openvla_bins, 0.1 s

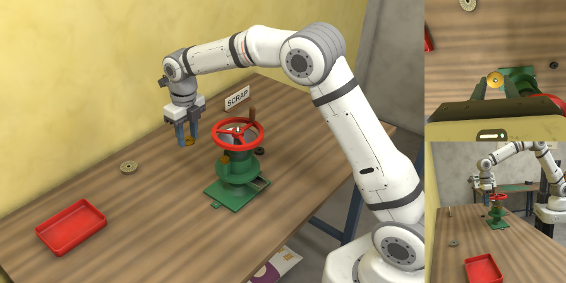R -68 -9 1171, 5 80 59, 69 -46 56, 39. Base. Camera 1709, -3 -80 -60

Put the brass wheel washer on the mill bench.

123 144 140 128 128 128 66 128 128 128
